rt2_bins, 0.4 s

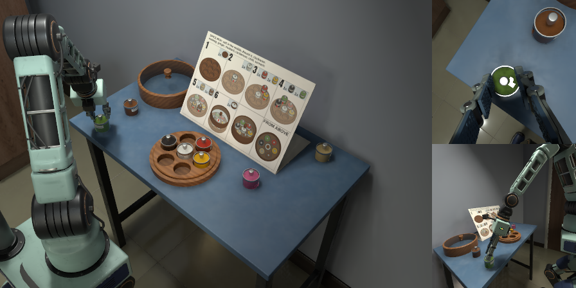R 391 409 70, 29 31 -91, 74 -68 0, 36. Base. Camera -178 -636 1053, 52 48 -71, 68 -74 0

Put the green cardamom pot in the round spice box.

0 128 128 128 128 128 128 255 128 128 128
